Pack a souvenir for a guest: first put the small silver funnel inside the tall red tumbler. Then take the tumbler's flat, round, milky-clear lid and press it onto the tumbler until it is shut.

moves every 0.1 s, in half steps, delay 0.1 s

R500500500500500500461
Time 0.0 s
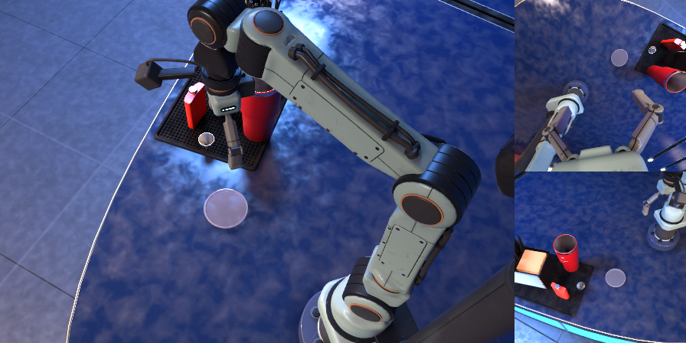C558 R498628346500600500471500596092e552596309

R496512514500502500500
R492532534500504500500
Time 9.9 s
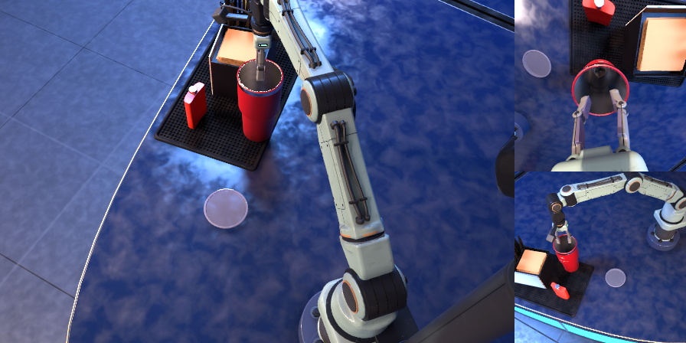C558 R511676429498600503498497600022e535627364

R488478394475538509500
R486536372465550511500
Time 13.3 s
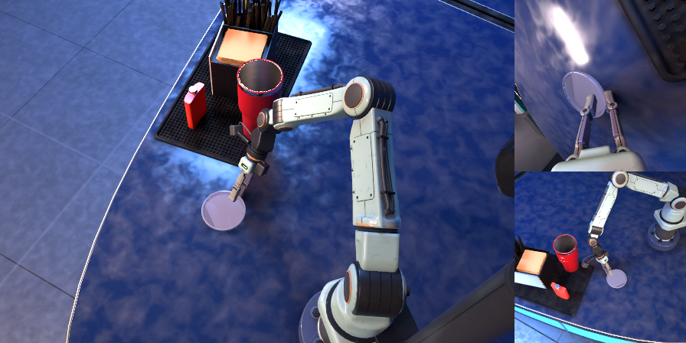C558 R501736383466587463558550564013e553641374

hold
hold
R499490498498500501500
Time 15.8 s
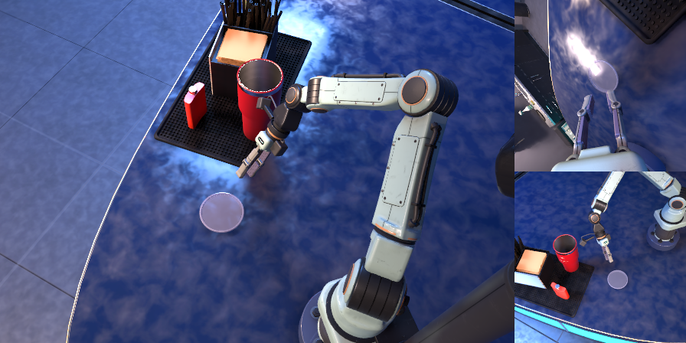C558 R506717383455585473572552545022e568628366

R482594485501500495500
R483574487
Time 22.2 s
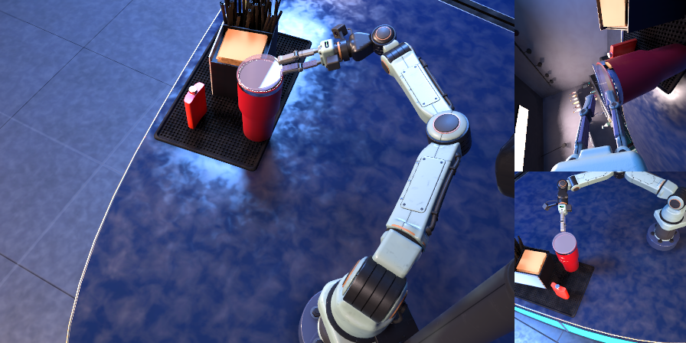C558 R526682432407536497536593501018e589654369

R495506499501500462506
R495506499502500460500
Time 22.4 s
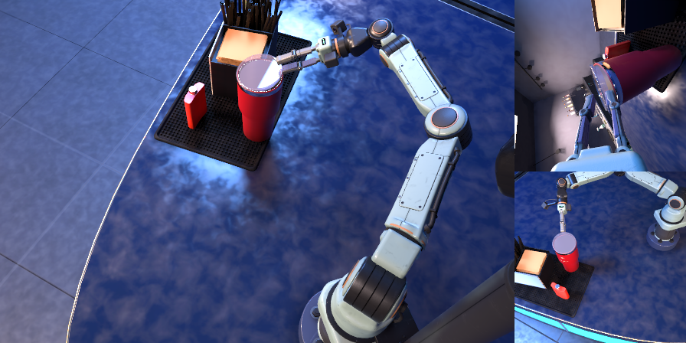C558 R525683432413548497548587502018e586649369

R493504500501500458500
R493502500500500456500
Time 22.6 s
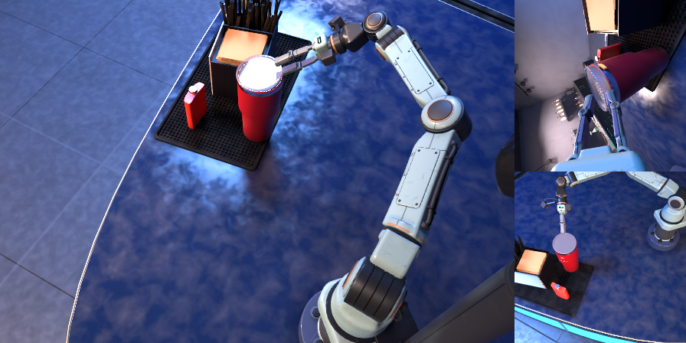C558 R525683432418557497557582502024e582643369

R496502500501500453500
R500502500502500455500
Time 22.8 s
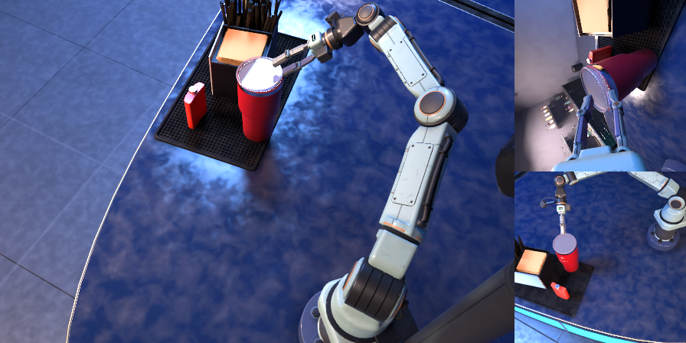C558 R524683432426567497567574503024e577638369

R503500501502500455500
R505492501502500460500
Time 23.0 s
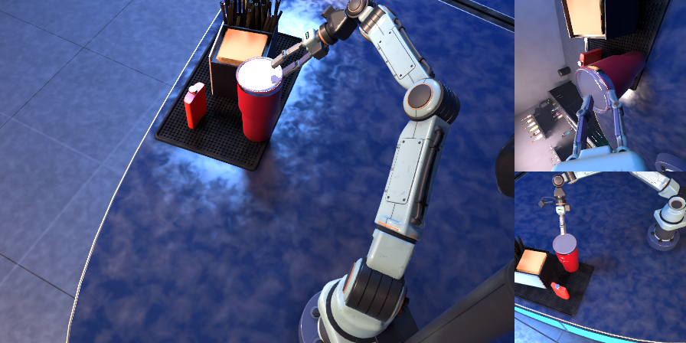C558 R524683432436577498577564503024e572634368

R504482500501500465500
R504484500500500477500
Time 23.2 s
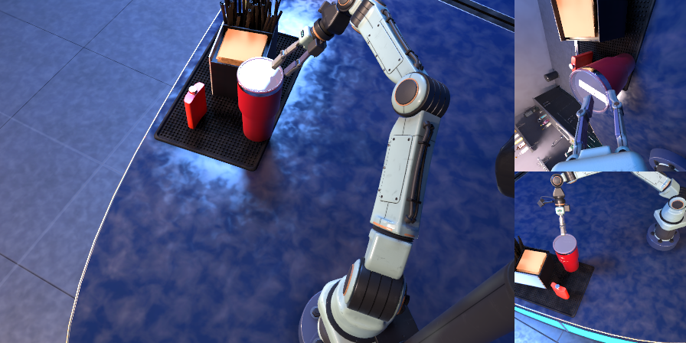C558 R525682432449586498586551504024e567631368

hold
hold
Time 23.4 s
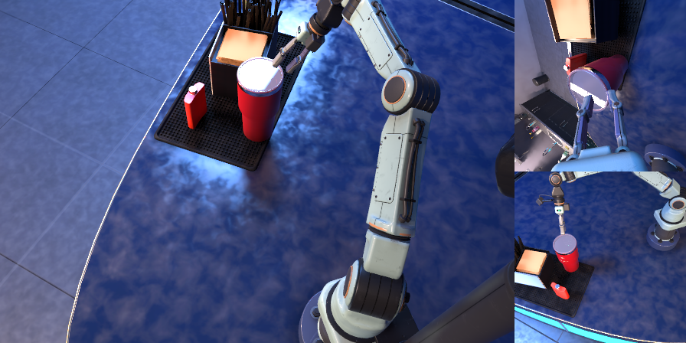C558 R525681432453588498588547503024e564630367

hold
R481490499500500472476
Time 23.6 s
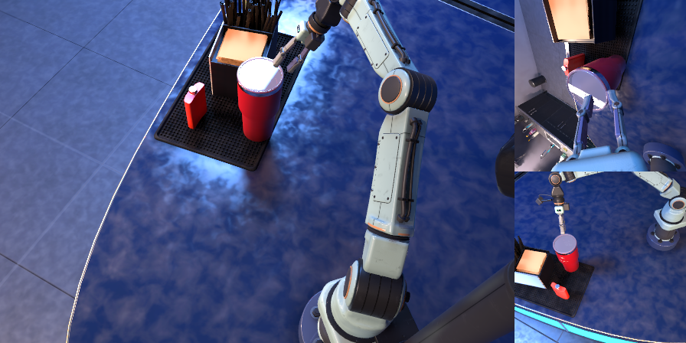C558 R525681432453588498588547503024e564630367

R464484498501500446500
R440482495503500429500
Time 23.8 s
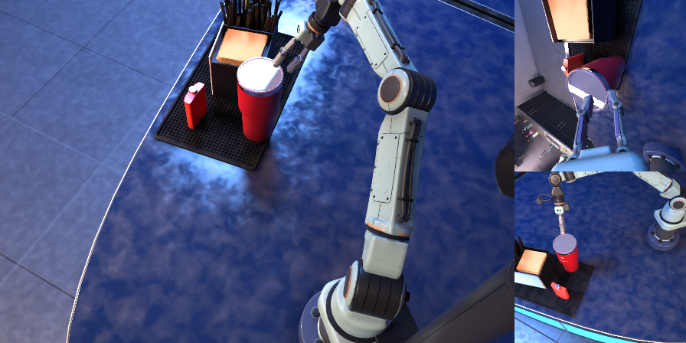C558 R524681432461592498592539504020e556628367

R435494496503500434500
R441510494503500452500
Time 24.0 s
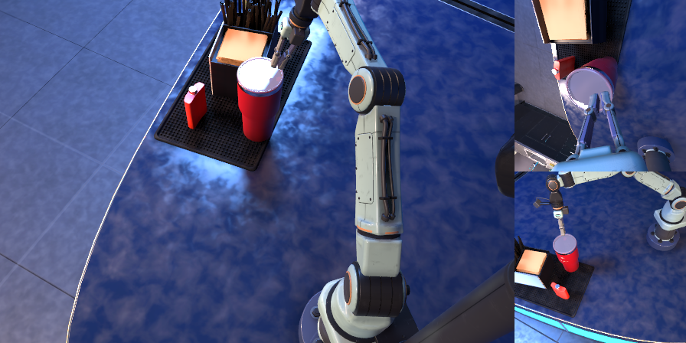C558 R519679432482598499598518504000e542629367

R459522496502500471500
R478526499
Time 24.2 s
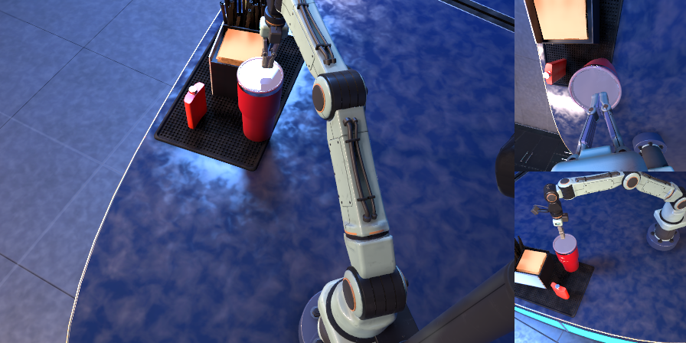C558 R513680431496600500600504504000e535632367

R491524501
R498518501
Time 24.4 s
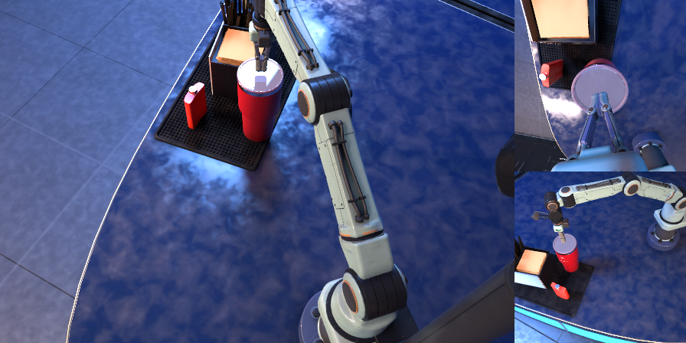C558 R512682431499600500600501504000e533633367

R500516500
R500514500
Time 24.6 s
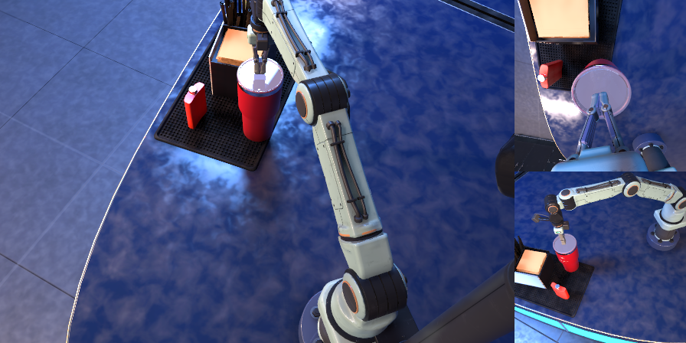C558 R511684431500600500600500504000e533633367

R500516500
R500520500499500498500
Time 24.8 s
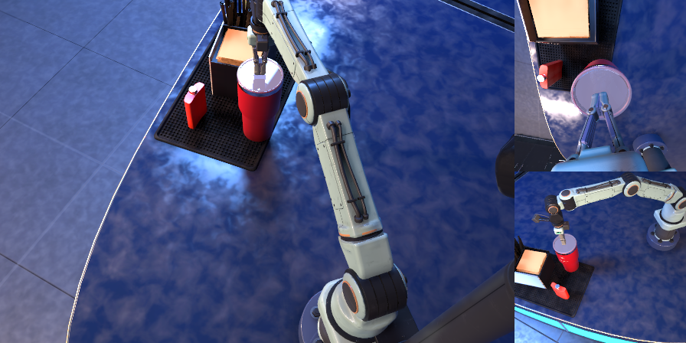C558 R511684431499600500600501504000e533633367

R500522500
hold
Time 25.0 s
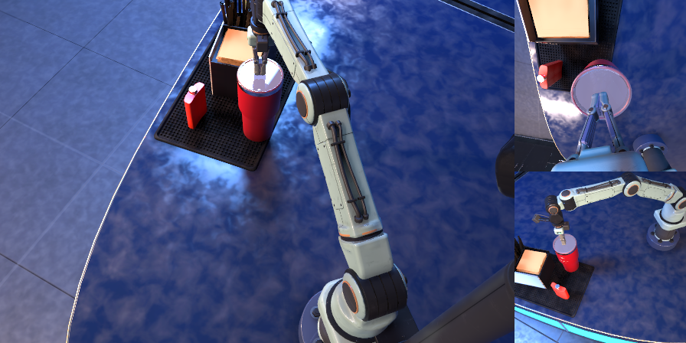C558 R512684431500600501600500504000e533633367

hold
R500504500
R502486499498500501540
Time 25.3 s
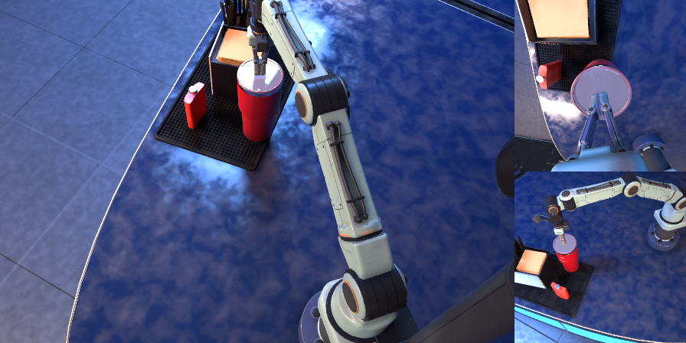C558 R512684431500600500600500504000e533633367

R502470496500500500540
R502452492500500500540
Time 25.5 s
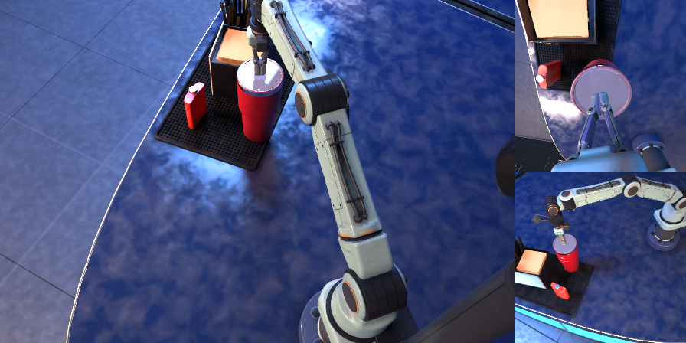C558 R512683431500600500600500504003e533633367

R504438484500500500540
R508428474500500500540
